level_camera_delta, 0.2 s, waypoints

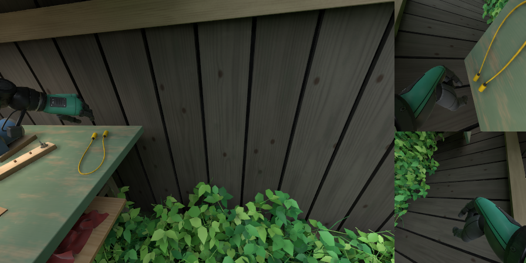R 497 224 245, 38 77 52, -81 1 58, 16, tips 15 25 124, 15 69 125, 6 43 74, -10 40 66, -22 39 60. L -439 273 562, -14 77 62, -98 1 -22, 17, tips 15 -25 124, 15 -68 125, 6 -44 75, -9 -40 67, -21 -39 60. Base. Head 17 15. Camera 360, -5 54 84, 100 9 0

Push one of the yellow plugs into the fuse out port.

R500500500t500500500i500500499m500500500r500500500l500500500 L489505503500498501499t500500500i500500500m500500500r500500500l500499500 B500500500
